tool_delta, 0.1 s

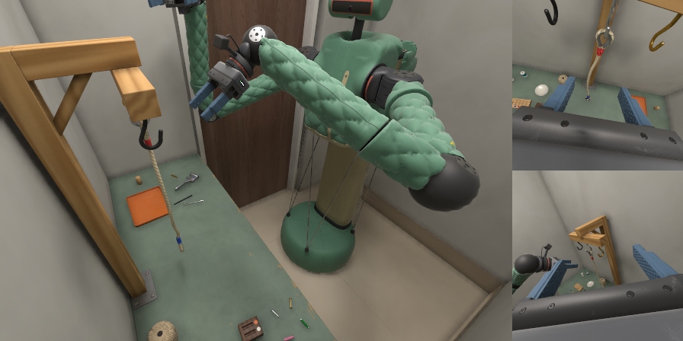R -271 44 917, -19 7 -98, -98 5 19, 110. L -135 240 556, -69 59 -42, -52 0 85, 72. Camera 823, 0 61 79, 100 0 0

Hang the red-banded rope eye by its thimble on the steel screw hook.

done
